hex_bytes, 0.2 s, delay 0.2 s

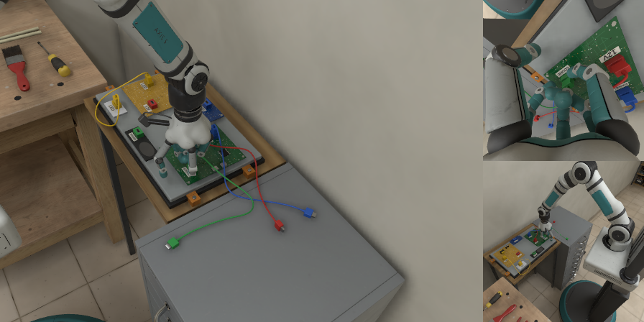R -74 788 695, 0 100 -5, 86 2 50, 55, tips 0 -66 147, 21 -6 147, -10 -15 112, 13 -19 87, -22 -6 146. Base. Camera 853, 5 74 67, 100 -6 0

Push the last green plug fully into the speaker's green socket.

7D17E5708800800800A3F8008008008008008008028057F4800800800800800800800800800
